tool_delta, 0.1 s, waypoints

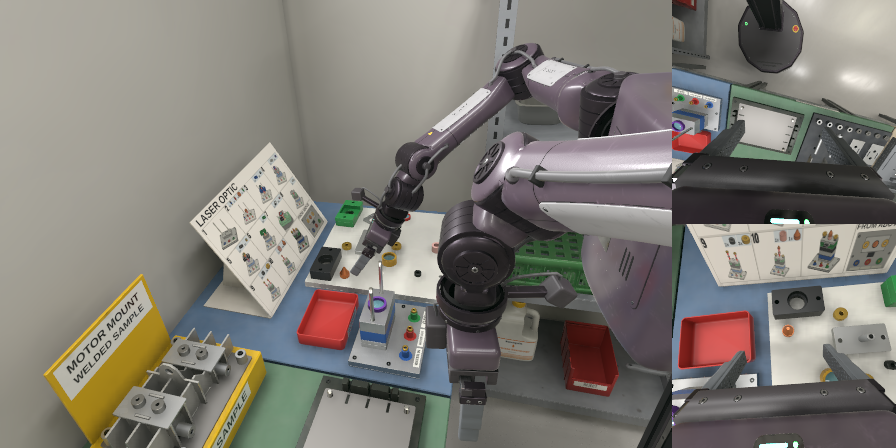R 0 698 894, -48 86 15, 29 0 96, 110. L 108 479 350, 0 100 0, -12 0 -99, 110. Base. Camera 782, -5 56 83, 100 9 0

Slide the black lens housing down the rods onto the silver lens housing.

R574530569500500499500 L500501500500500500500 B500500500
